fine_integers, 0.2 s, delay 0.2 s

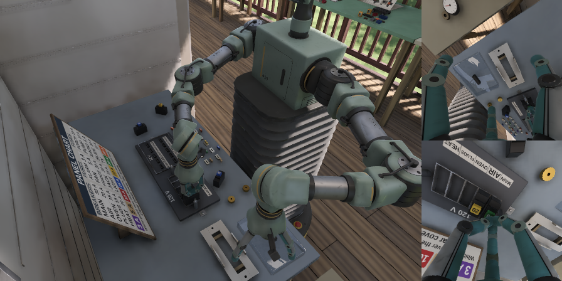R 515 141 86, 0 0 -100, -7 100 0, 0, tips 0 -4 145, 5 4 146, -5 5 147. L 450 450 198, 0 0 -100, 100 7 0, 142, tips 0 82 147, 71 -41 147, -71 -41 147. Base. Camera 726 704 901, -33 -64 -69, -89 46 -1
51533,14059,8582,-1159,31373,49,0,0,-371,14548,485,416,14570,-475,466,14739,44954,45000,19834,21421,22958,-9,14210,0,8197,14659,7107,-4105,14654,-7109,-4102,14654,0,0,0

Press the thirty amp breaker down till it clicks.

51508,14027,8718,-1179,31430,-24,5567,0,2848,11873,-3373,-1881,10283,3551,-2070,10084,45019,44992,19815,21431,22974,-13,14210,0,8202,14656,7110,-4107,14652,-7111,-4104,14652,4,5,0
